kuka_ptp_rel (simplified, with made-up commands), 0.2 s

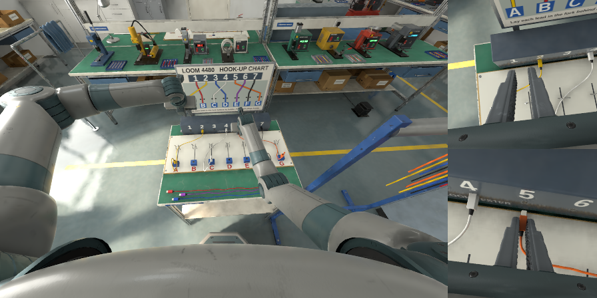R joints 33 -6 -12 66 -4 -70 10, 791 -99 851, 50 3 -87, 7 -100 0, 11. L joints 82 37 -95 101 52 -72 76, 733 190 1061, 50 3 -87, 7 -100 0, 19. Torso joints 880. Base. Head 0 54. Camera 129 1 1594, 58 0 -82, 0 -100 0

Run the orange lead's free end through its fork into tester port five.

R: PTP_REL {A1 0.45, A2 -0.11, A3 0.01, A4 -0.50, A5 -0.01, A6 0.04, A7 0.04}
R: GRIP(0.0)
